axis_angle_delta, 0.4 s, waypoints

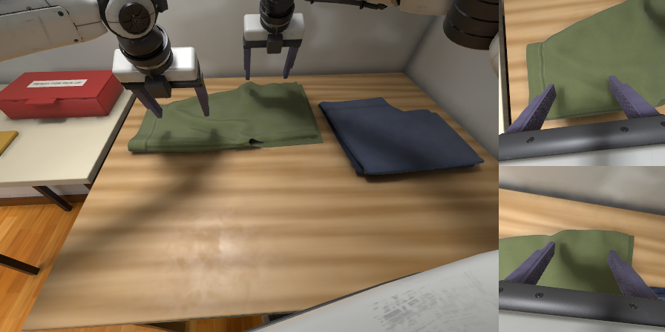R 708 -234 860, 42 -9 -90, -21 -98 0, 99. L 593 14 860, 42 -9 -90, -21 -98 0, 99. Base. Head -16 50. Camera 144 -21 1160, 62 -18 -77, -27 -96 0

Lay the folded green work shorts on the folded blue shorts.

right position: 2.7 8.4 -2.6; rotation: -0.29 -0.96 -0.05 2.4; gripper: 10.0
left position: -4.6 -12.2 -2.7; rotation: -0.07 -1.00 -0.01 2.0; gripper: 10.0
base: 0.0 0.0 0.0
